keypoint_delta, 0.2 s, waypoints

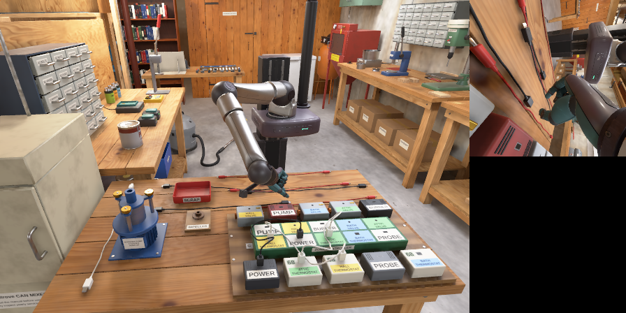R 185 611 899, 66 75 9, -13 0 99, 14, tips 15 26 125, 15 68 125, 6 43 74, -10 40 66, -21 39 60. Base. Camera 670, -1 45 89, 100 1 0

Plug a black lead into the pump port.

R500520500501499499502499499t500500500i500500500m500500500r500500500l501500499 B500500500
